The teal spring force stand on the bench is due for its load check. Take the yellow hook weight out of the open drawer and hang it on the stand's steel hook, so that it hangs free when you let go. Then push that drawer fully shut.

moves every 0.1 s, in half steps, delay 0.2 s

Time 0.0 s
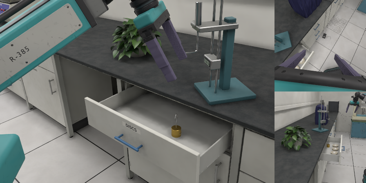C527 R524573432542590490467505406128e475521429

hold
R499506506
R498514514500496500495
R497530529500492498500
R496550547499490496490
R497566562499486496500
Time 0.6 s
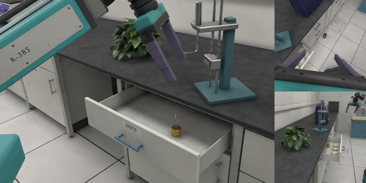C527 R524576434543590490469505405128e475522430

R495576574499482496493
R494582578499482496500
R494582578499482496494
R494582578499482496500
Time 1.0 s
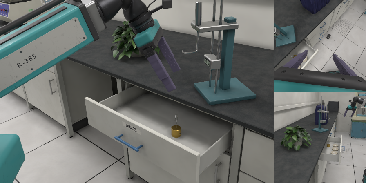C527 R523590448546589494479505402113e472534437

R494582578499482496495
R494582578499480496500
R494582578501480496495
R494582578501482496500
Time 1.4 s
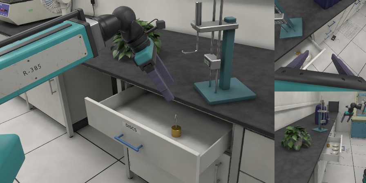C527 R522610467550587500494503400102e468553451

R494582578499482496495
R494582578499482496500
R494582578499482496495
R492580579499480496500
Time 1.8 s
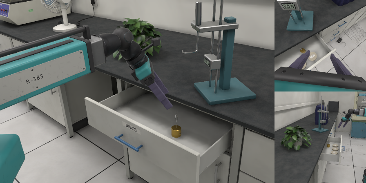C527 R521628483552585506507503400092e467568461

R494582578499480496495
R494582578501482496500
R492582579501482496495
R495582576499482496500
